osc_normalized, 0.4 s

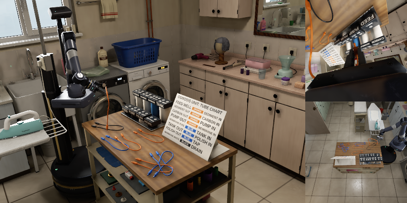R 420 -271 236, 76 23 -61, -30 95 -2, 13. Base. Camera 1107 -2129 935, -17 91 -37, 99 16 -6

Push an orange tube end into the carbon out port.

[0.310, 0.540, -0.015, -0.005, 0.010, -0.024, 0.99, 0.000, 0.000, 0.000]
